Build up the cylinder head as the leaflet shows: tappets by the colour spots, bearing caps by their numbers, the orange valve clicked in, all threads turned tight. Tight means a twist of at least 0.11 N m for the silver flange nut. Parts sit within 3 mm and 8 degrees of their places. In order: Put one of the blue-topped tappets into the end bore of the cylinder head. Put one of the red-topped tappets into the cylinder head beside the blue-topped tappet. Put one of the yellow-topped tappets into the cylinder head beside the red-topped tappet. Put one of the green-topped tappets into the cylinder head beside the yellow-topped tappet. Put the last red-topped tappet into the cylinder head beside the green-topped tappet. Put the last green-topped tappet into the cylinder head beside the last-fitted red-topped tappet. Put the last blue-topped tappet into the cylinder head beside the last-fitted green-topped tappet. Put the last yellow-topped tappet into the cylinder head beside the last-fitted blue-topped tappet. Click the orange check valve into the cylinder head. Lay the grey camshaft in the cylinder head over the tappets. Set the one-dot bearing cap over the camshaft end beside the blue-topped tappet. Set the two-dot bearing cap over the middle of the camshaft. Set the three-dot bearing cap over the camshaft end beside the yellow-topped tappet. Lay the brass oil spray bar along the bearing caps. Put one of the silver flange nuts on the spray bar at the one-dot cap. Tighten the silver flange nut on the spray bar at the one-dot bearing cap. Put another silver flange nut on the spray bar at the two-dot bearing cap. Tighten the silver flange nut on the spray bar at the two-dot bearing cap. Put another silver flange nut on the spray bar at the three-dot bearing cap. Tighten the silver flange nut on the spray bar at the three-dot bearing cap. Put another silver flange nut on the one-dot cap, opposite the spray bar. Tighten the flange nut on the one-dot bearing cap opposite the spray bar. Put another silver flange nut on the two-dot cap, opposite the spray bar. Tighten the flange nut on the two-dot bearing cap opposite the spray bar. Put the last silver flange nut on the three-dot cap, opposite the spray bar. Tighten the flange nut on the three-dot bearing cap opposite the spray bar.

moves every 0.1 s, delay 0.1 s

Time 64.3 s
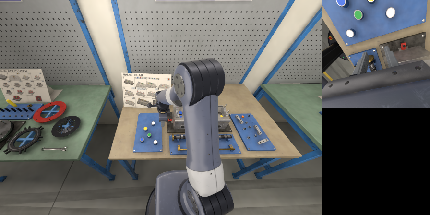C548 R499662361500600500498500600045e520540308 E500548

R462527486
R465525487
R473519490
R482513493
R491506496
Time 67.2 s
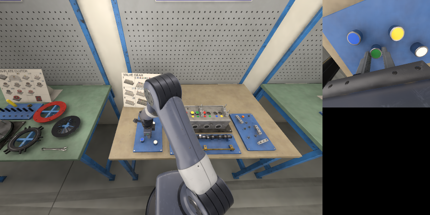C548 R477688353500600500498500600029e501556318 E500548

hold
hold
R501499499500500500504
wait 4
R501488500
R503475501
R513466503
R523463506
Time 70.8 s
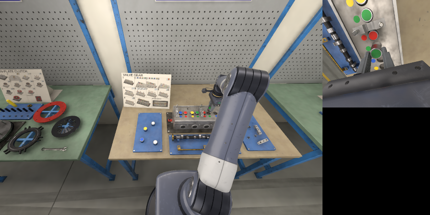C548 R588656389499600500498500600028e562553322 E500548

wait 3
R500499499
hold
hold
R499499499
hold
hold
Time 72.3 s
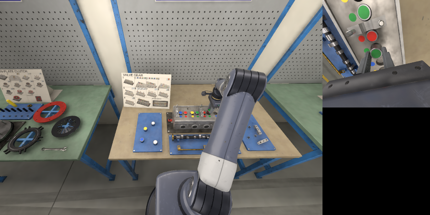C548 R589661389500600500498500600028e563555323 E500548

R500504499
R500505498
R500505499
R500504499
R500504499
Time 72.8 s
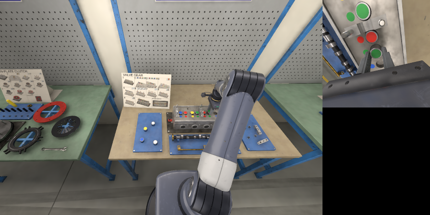C548 R589664389500600500498500600028e564556324 E500548

R500504499
R500505499
R500505499
R500505499
R500503499
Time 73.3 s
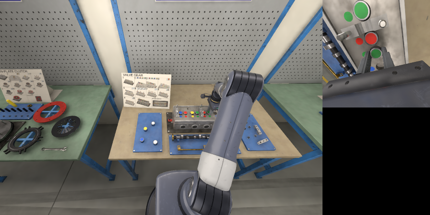C548 R589666389500600500498500600028e564558325 E500548

R500503499
hold
hold
R500501499
R500500499500500500513
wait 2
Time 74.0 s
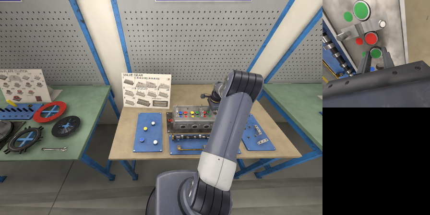C548 R589666389500600500498500600032e564558326 E500548

hold
R500497499
R498487498
R496475497
R488464495
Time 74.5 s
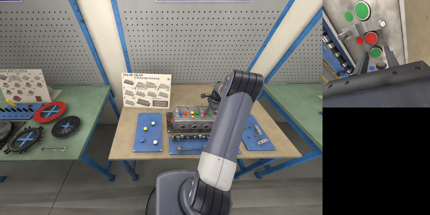C548 R588664389500600500498500600041e564556324 E500548

R479459492
R468466488
R458477484
R453488483
R451496482
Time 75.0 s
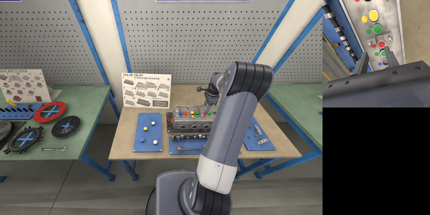C548 R574647384500600500498500600041e554544314 E500548

R450499481
R450499481
R450499481
R450500482
R451500482
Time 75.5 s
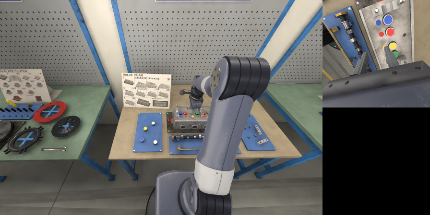C548 R547646374500600500498500600041e542537306 E500548

R451500482
R451503482
R452507482
R454514483
R456521483499500500500
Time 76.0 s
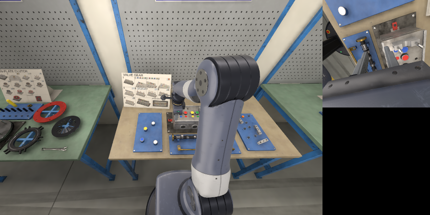C548 R519648364500600501498499600041e531534301 E500548

R457524484
R457525484500500501503
R457525484
R457524484
R457524484500500500500
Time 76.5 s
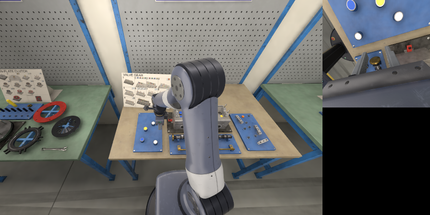C548 R494661355500600500498500600044e518539305 E500548

R457525484
R459524485
R462522486
R469517489
R480511492
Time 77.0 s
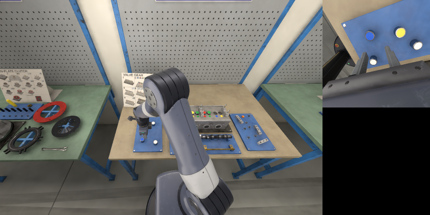C548 R471675347501600500498500600044e501547308 E500548

R490505496
hold
hold
hold
hold
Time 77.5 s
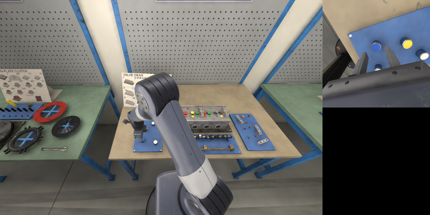C548 R465678344500600500498500600044e497550308 E500548

hold
R502499500
hold
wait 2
R501511499
R501521499
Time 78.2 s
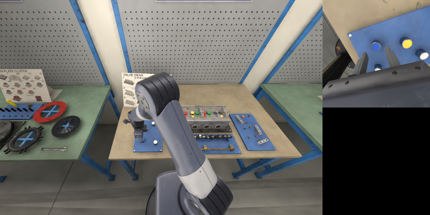C548 R465678345500600500498500600044e497550308 E500548

R501522499
R501517500
R501510500
R501504499
hold
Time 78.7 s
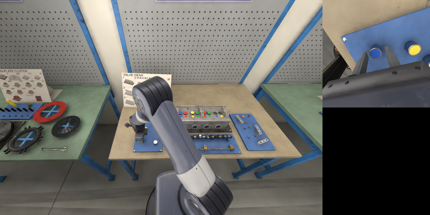C548 R465688345500600500498500600044e494556313 E500548

hold
R500499500500500500477
hold
hold
hold
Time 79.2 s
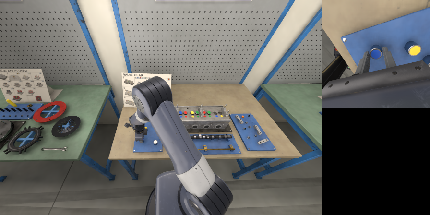C548 R465688345500600500498500600030e493556313 E500548

hold
hold
hold
R501499499500500500504
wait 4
R502487500
R505475501
R517469504
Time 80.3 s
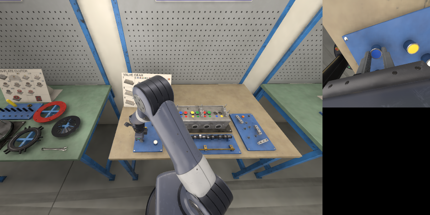C548 R466684345500600500498500600029e494555312 E500548

R530468508
R540471512
R546477514
R548480515
R548480514
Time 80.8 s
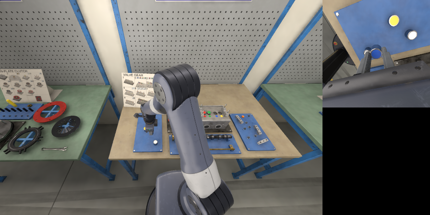C548 R485669351500600500498500600029e509544308 E500548

R547480514
R547480514500499500500
R547481515
R548481515
R549481515
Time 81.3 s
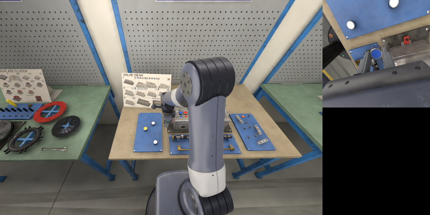C548 R511659360499600500497500600029e525538306 E500548

R548483515
R549484516
R549485515
R549485515
R549485515
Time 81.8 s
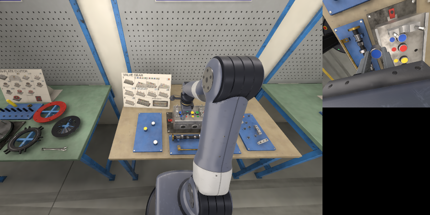C548 R538650368500600500497500600029e537536304 E500548

R548486515
R549486516501500500500
R550487516
R550491516
R551497516
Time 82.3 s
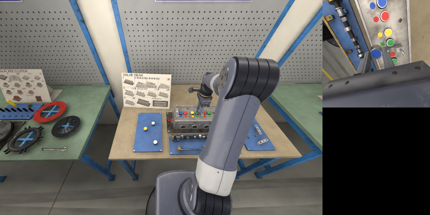C548 R565642377499600500497500600029e548538307 E500548

R550503515
R548513514
R545521514
R542526513
R538527511
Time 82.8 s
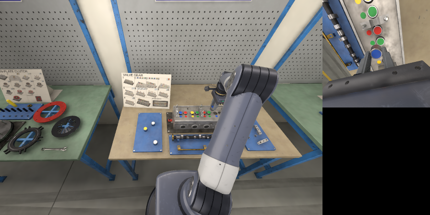C548 R591649386500600500497500600029e561548317 E500548

R526524508
R514519504
R505511501
hold
hold
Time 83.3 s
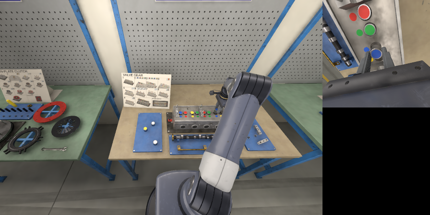C548 R601659389500600500497500600029e569558323 E500548

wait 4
R499499499
hold
hold
hold
R500500498
R500502498
R500504499
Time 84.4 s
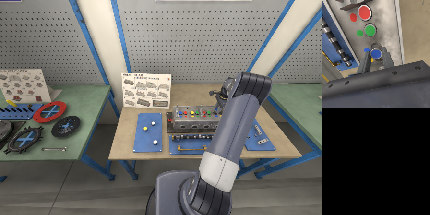C548 R601659389500600500497500600029e569558323 E500548

R500505499
R500504499
R500504499
R500504499
R500504499
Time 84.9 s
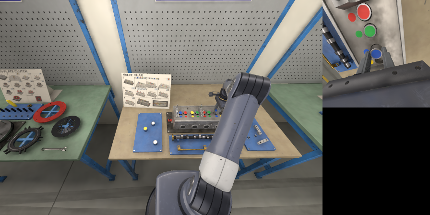C548 R601662389500600500497500600029e570559324 E500548

R499505499
R499505499
R500504499
R500504499
R500504499
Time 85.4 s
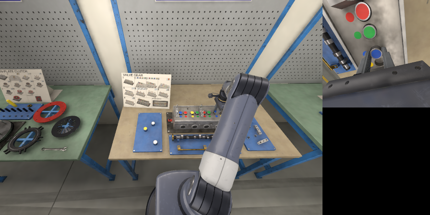C548 R601665389500600500497500600029e570560325 E500548

R500504499
R500503499
R500503499
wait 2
R500501499
R500500499500500500513
hold
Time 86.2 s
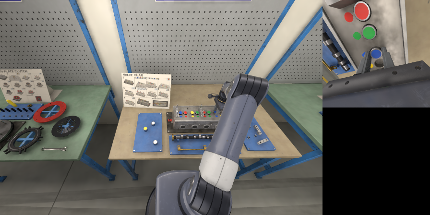C548 R601666389500600500497500600029e570561326 E500548

hold
hold
R499497499
R496487498
R492477497
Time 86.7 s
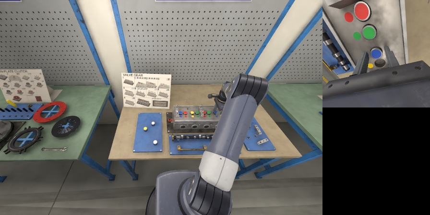C548 R601666389500600500497500600042e570561326 E500548

R480470496
R466468494
R457469493
R455473491
R452481491
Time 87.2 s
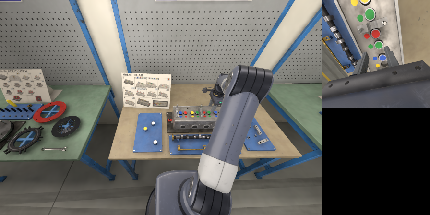C548 R585650387501600500497500600042e561550319 E500548

R449490491
R448496491
R449499490
R448499490
R447499491
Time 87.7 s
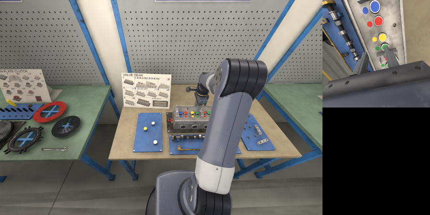C548 R557646382500600500497500600042e548541312 E500548

R447499491
R448500490
R448500491
R448503491
R451510491
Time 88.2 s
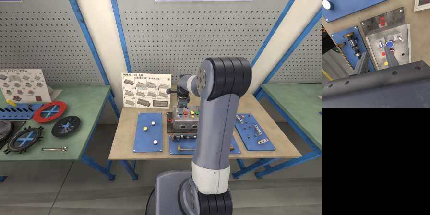C548 R527646377500600501497499600042e535538308 E500548

R453517491
R455523492
R456525492
R456527492
R456527492500501500503
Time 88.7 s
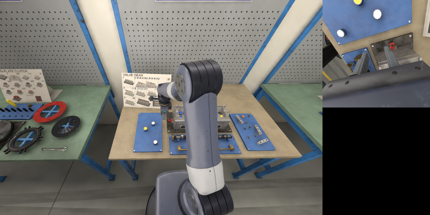C548 R501658372500600500497500600042e523542312 E500548

R456527492
R456527492
R458525493
R461524493
R469519494
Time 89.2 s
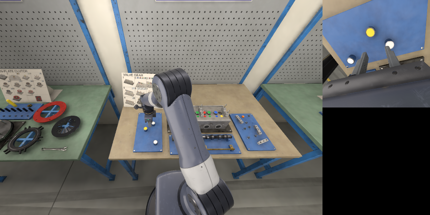C548 R477673368501600500498500600045e507552317 E500548

R479513495
R490506497
hold
hold
hold
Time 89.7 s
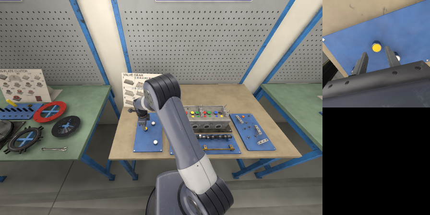C548 R469678367500600500498500600045e500557319 E500548

hold
hold
R502499500
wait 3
R502510499
R502520499
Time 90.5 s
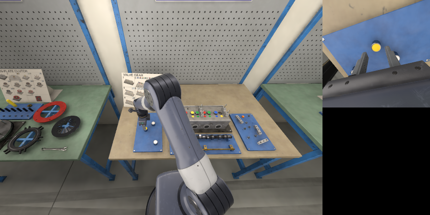C548 R469678367500600500498500600045e501557319 E500548

R502522499
R501518499
R501510499
R501503499
hold
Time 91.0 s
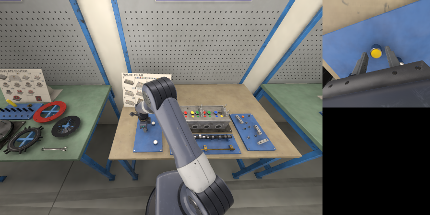C548 R469688367500600500498500600045e498563323 E500548

hold
R501499499500500500477
hold
hold
hold
hold
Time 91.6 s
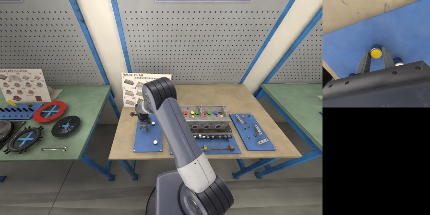C548 R469688367500600500498500600029e498563323 E500548

hold
hold
R501499500500500500504
hold
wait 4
R501487499
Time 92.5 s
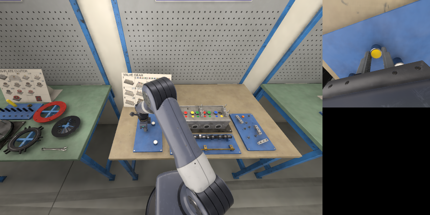C548 R469688367500600500498500600029e498563323 E500548

R504475500
R515465501
R526461503
R536462505
R542467505
